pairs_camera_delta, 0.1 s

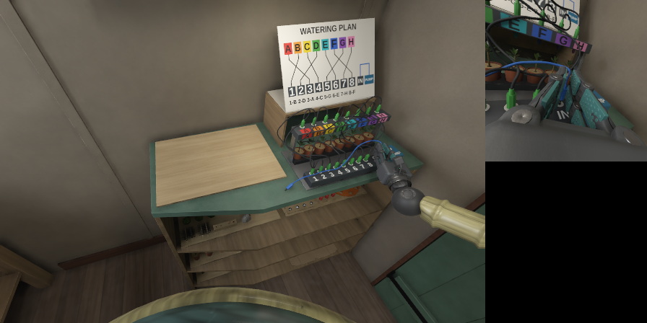R 523 -41 822, 9 -70 71, 100 7 -6, 10. Base. Camera 1509, 0 -72 -70

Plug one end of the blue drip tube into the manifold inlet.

position x=+0 y=+4 z=+4 rotation rx=+0.0 ry=+0.1 rz=+0.0 grip=-10 | base forward=+0 left=+0 turn_left=+0.0
